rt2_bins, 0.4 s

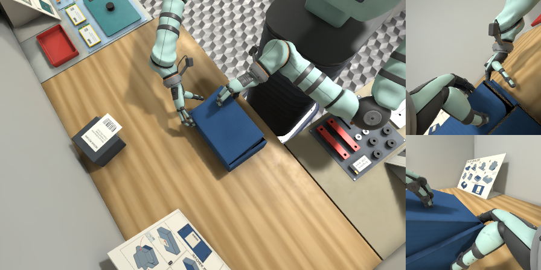R 517 -101 55, -33 63 -71, 88 47 0, 81, tips 13 -11 103, 17 91 104, 3 89 105. L 445 -37 115, 45 -10 -89, -87 18 -46, 48, tips 12 -8 105, 18 -68 105, 4 -68 105. Base. Camera 730 184 841, -20 -26 -95, -69 72 -5

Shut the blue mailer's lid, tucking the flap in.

0 128 128 128 128 128 128 0 128 128 128 129 127 129 128 128 128 127 128 126 129 130 129 159 128 128 128 128 129 127 128 128 128 128 128 128
